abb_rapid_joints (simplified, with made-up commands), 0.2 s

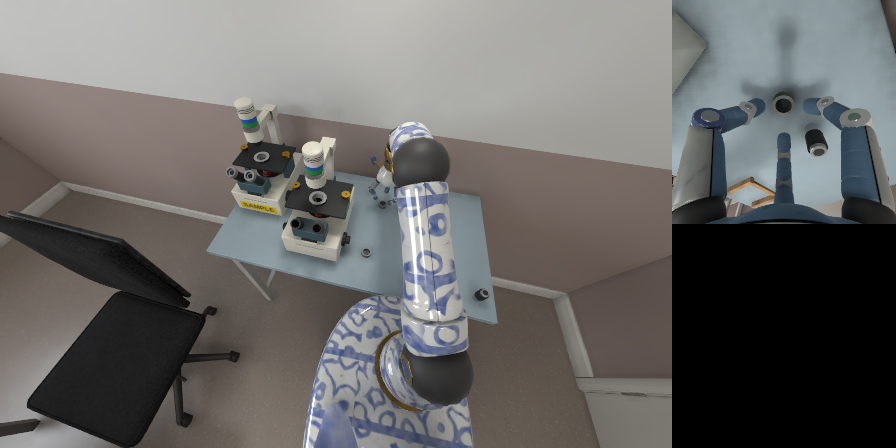R joints -19 50 -17 76 16 57 72, 618 88 55, 0 1 -100, 28 -96 -1, 49, tips 0 -33 146, 29 17 147, -28 16 146. Torso joints 464. Base. Camera 10 164 717, 55 11 -83, 19 -98 0
MoveAbsJ [-18.9,49.9,-16.9,75.6,16.1,56.8,72.3], v10, fine, tool0;
g_MoveTo 49.3;
Set_thumb [0.0,-32.7,146.4];
Set_index [28.7,16.5,146.7];
Set_middle [-27.8,16.1,146.3];
Set_torso [464.3];
Set_base [0.0,0.0,0.0];

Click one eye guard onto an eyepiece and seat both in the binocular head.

MoveAbsJ [-18.7,50.6,-16.7,76.2,16.3,55.5,72.0], v20, fine, tool0;
Set_thumb [0.0,-32.9,146.4];
Set_index [28.3,16.3,146.2];
Set_middle [-28.1,16.2,146.4];
Set_base [0.1,0.1,0.0];
